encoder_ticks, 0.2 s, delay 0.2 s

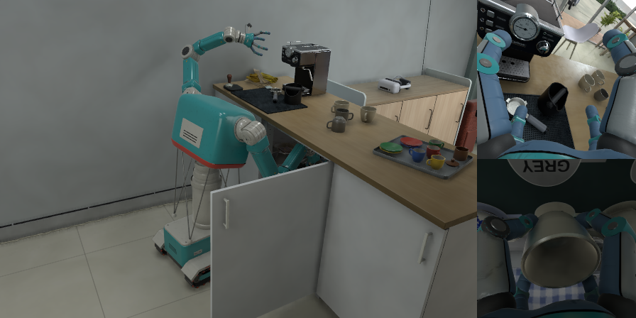R joints 33 10 5 109 3 -95 -30, 572 -298 554, 54 -5 -84, 69 59 41, 58, tips 0 -34 123, 36 0 123, 0 37 123, -35 0 123. L joints 152 82 -84 105 -87 51 28, 519 163 1177, 84 -49 -24, 9 -32 94, 120, tips 0 67 123, 66 0 123, 0 -67 123, -66 0 123. Torso joints 153. Base. Camera -1134 -1692 1618, 56 70 -43, 79 -61 3
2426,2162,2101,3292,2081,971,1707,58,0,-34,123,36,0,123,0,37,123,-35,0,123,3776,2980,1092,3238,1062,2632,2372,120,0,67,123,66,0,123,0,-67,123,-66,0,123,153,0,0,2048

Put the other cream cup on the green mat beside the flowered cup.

2528,2185,2151,3147,2155,879,1687,43,0,-20,118,15,-2,116,5,17,117,-18,-2,118,3776,2980,1092,3238,1062,2632,2372,120,0,66,123,67,0,123,0,-67,123,-67,0,123,153,0,0,2048
